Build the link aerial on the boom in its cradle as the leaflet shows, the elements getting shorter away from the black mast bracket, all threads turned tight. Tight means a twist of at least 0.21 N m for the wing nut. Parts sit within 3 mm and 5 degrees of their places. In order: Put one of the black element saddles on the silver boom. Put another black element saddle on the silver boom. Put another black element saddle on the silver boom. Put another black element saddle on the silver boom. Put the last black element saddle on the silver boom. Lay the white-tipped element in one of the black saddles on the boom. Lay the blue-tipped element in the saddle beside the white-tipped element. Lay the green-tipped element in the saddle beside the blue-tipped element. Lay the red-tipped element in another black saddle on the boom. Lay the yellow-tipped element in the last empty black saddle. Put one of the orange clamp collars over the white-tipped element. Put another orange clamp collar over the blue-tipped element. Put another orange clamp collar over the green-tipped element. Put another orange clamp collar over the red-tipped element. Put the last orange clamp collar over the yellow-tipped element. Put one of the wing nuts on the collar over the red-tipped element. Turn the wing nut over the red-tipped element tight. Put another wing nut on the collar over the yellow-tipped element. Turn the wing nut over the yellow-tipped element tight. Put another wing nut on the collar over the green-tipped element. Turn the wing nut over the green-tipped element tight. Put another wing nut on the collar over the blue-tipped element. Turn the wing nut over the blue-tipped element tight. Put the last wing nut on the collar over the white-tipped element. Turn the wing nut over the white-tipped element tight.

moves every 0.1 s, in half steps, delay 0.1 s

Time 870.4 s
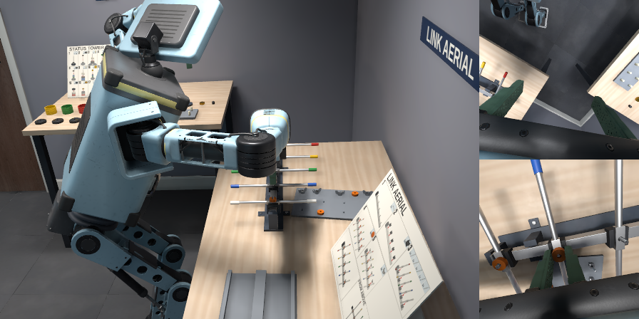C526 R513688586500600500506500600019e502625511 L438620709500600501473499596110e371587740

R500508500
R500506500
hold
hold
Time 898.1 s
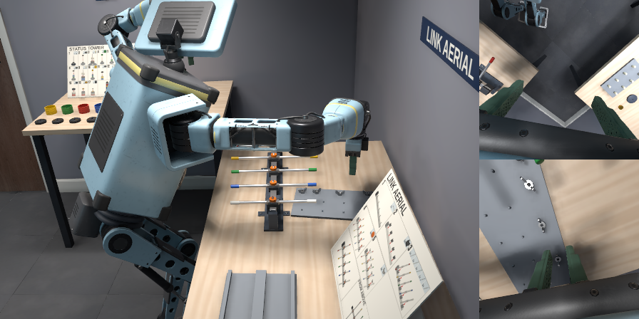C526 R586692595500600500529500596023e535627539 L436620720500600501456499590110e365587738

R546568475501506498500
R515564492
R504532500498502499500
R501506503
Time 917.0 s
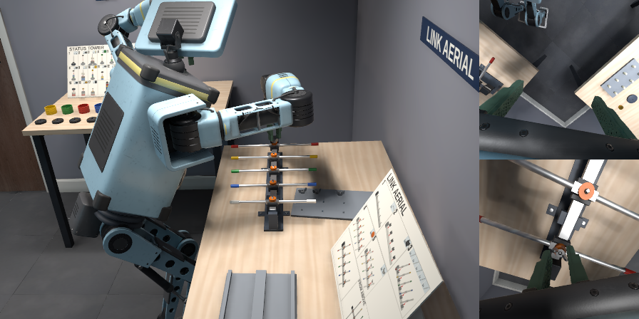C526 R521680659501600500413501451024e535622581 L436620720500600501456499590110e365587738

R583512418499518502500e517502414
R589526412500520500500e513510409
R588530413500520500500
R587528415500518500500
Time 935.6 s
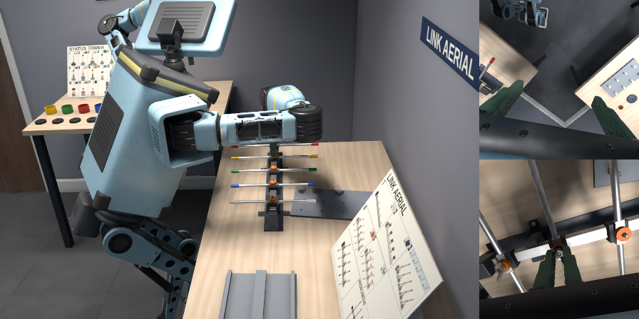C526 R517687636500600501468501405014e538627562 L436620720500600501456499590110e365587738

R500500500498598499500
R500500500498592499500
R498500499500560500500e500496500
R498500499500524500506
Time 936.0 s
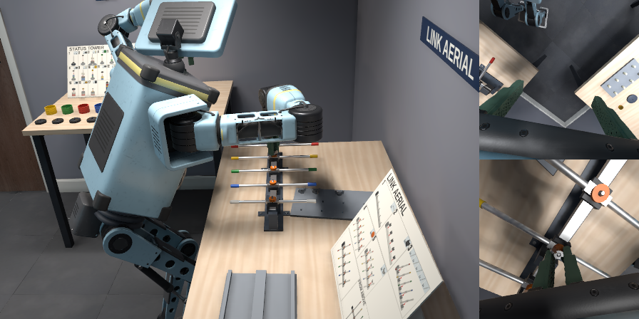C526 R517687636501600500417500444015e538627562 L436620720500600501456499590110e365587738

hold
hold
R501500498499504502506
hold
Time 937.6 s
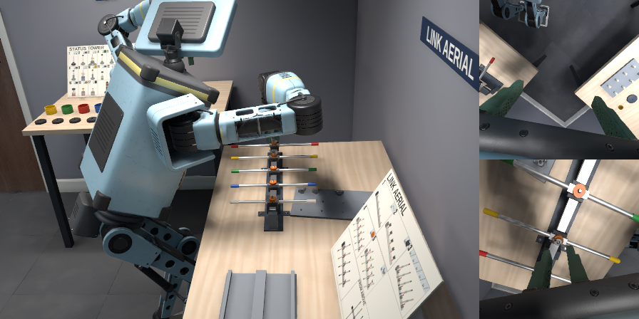C526 R517674636500600500414500449024e538621562 L436620720500600501456499590110e365587738

B499501500
B491505500
B479512500
B466519500
B460523500
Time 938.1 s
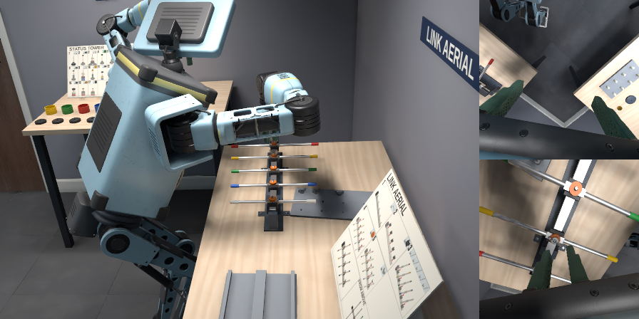C526 R511675636500600500414500449024e528621563 L431620720499600501456499590110e355587739

B462523500
B471518500
B485509500
hold
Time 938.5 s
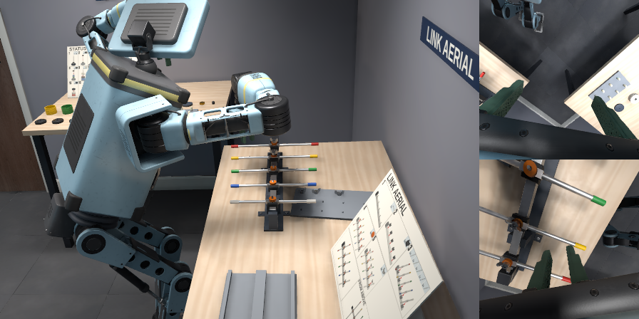C526 R492674638501600500414500449024e513621564 L411620722501600501456500590110e340587740

hold
hold
hold
hold
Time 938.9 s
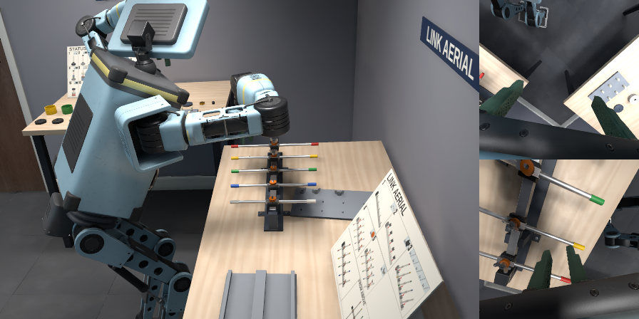C526 R493675638500600500414500449024e514621564 L413620721500600501456499590110e341587740

hold
hold
R533508472500500500505
R565514447
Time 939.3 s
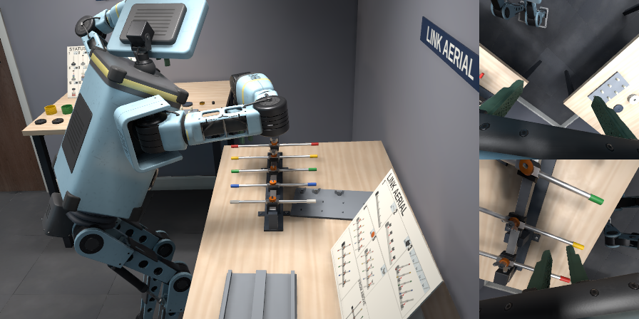C526 R494675637500600500414500449027e514622561 L412620721500600501456499590110e341587740

R586520430
R593522425
R594522423500504500500e486508417
R594520423500514500500e484504432
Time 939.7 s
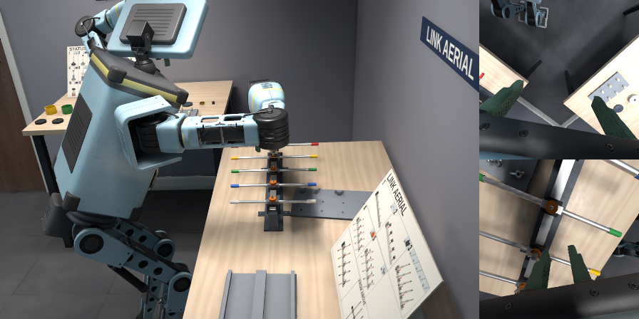C526 R512679622500600500414500450029e512625543 L412620721500600501456500590110e341587740

R593520425500544500500e483508439
R589528428500578500500e484512450
R576548439498592499500
R560572453498592499500
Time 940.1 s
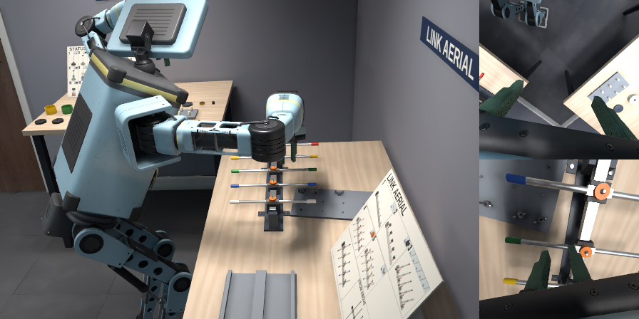C526 R532684606499600500401499489029e508628532 L412620721500600501456500590110e341587740

R533586472498584499500
R510580490499570497500
R500548500501540498500
R499516502
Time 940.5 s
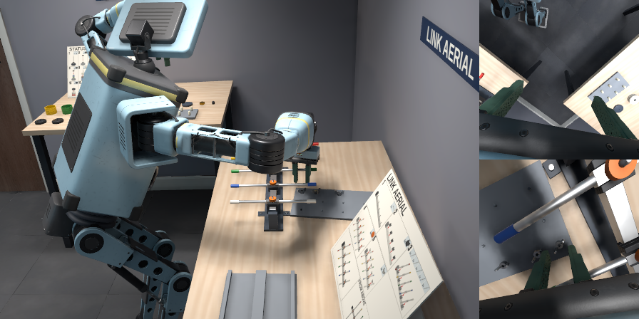C526 R538702601500600499411500545029e508635531 L412620721500600501456499590110e341587740

R499500502
R497500501500500500500
hold
hold
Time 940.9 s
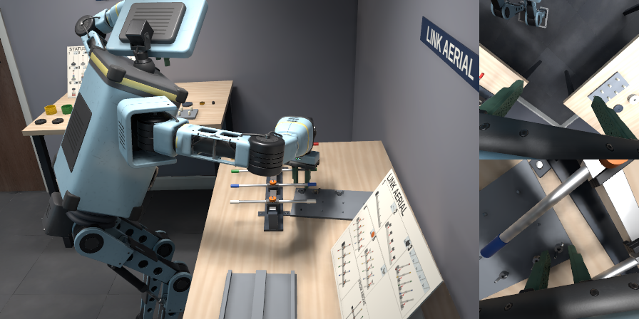C526 R538702601500600500412500547029e508635531 L412620721500600501456499590110e341587740

R502516501500502500500e503502504
R504534502e504506509
R502532501498502499500
R502522501
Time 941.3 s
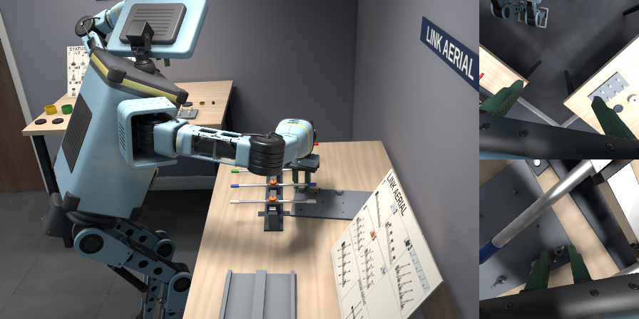C526 R538707601500600500412500548029e508636533 L412620721500600501456499590110e341587740

R500512500
hold
R500502500500500500471
hold
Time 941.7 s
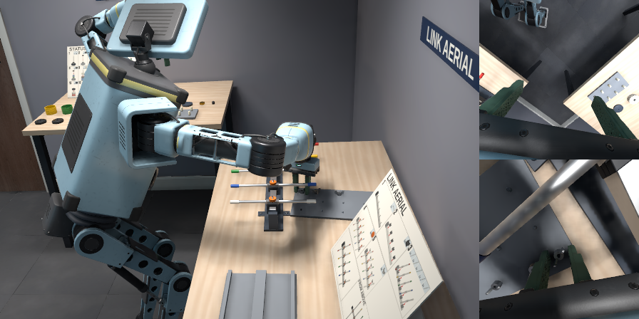C526 R538709601500600500412500548029e508637533 L412620721500600501456499590110e341587740

hold
hold
hold
hold
R487466495500524500500
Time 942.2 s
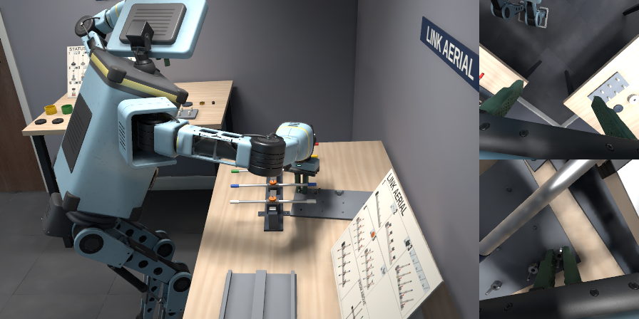C526 R538709601500600500412500548013e508637533 L412620721500600501456499590110e341587740

R470430488500550500500
R452410483500570500500
R436412484501582503500
R431424506499586502500e493470483
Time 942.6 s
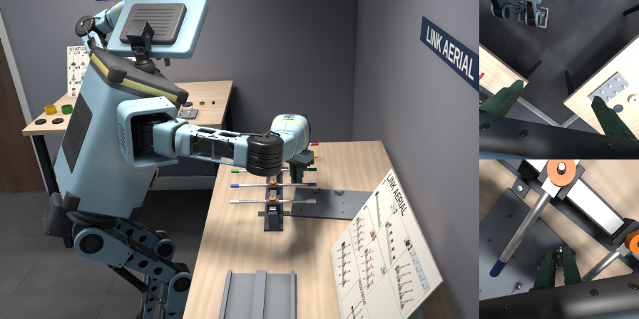C526 R530694599501600500439500579013e505631525 L412620721500600501456499590110e341587740

R434440535499586502500e508472518
R447464560499578502500e520482543
R463488569499566502500
R481498547500540500500
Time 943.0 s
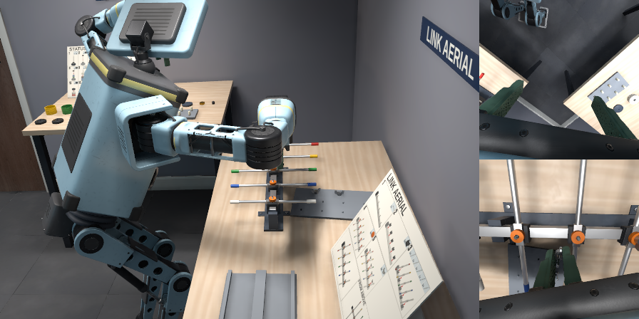C526 R518683607500600500495500600013e509627533 L412620721500600501456499590110e341587740

R493500517
hold
hold
hold
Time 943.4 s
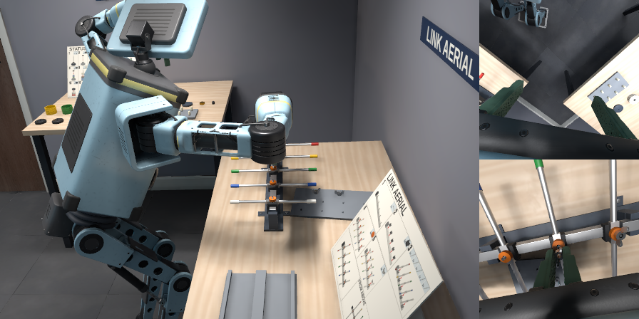C526 R516683611500600500507500600013e509627535 L412620721500600501456499590110e341587740

hold
R502500501
hold
R502498501
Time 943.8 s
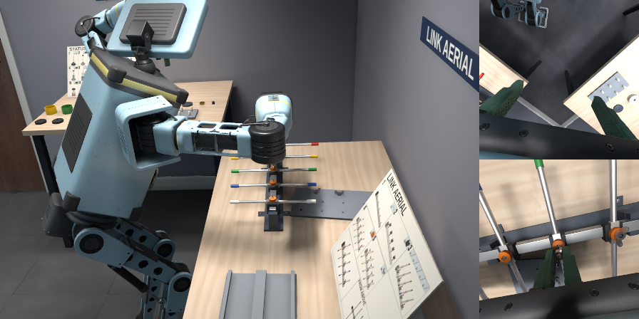C526 R516683611500600500507500600013e509627535 L412620721500600501456499590110e341587740

hold
hold
hold
R494506499
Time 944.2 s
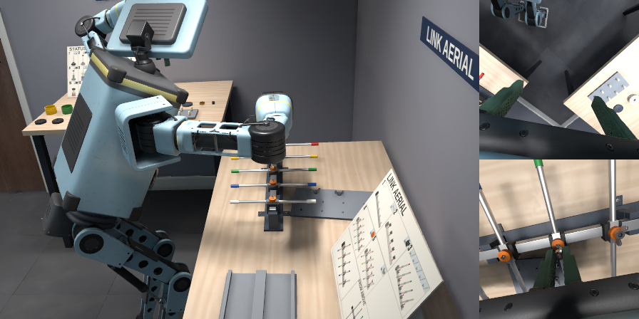C526 R517683611500600500507500600013e509627535 L412620721500600501456499590110e341587740

R488512501500502500500
R493512501
R497508501
R500506500
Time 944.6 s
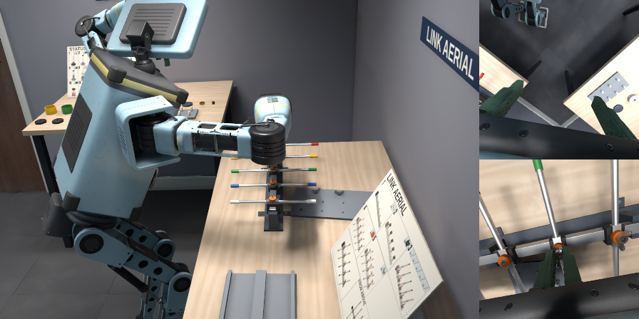C526 R515685611500600500507500600013e509628535 L412620721500600501456499590110e341587740

R500506500
R500508500500510500500
R500508500500526500500
R500504500499552502500
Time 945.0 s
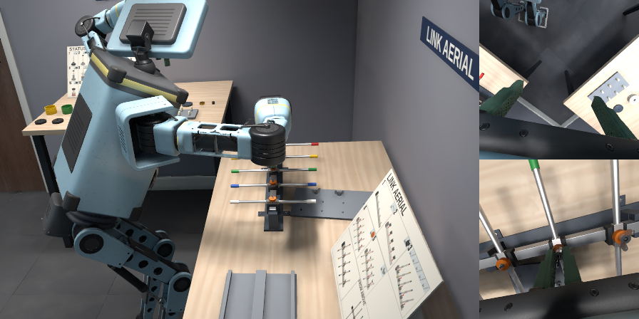C526 R515687611500600500516500599013e509629535 L412620721500600501456499590110e341587740

R500502500499576502500e501498503
R500502500500586500500
R500502500500582500500
R500502500500552500500
